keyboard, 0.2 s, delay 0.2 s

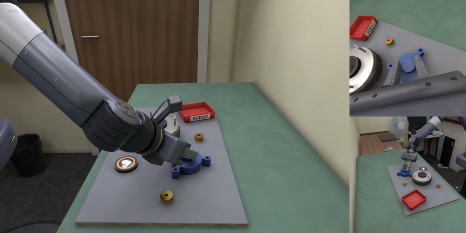R 19 314 425, 56 64 53, 69 -1 -72, 33. Camera 365, -1 46 89, 100 3 0

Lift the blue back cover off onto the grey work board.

> z17
